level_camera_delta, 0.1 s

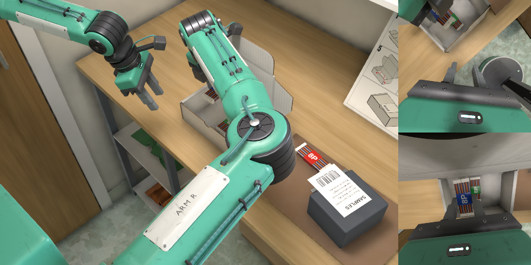R -23 790 823, 14 98 14, 71 0 -70, 35. L -173 745 755, 33 94 -1, -20 6 -98, 38. Base. Camera 909, -7 76 65, 100 9 0

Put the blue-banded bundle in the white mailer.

R492535512501507500491 L500500500500500500500 B500500500
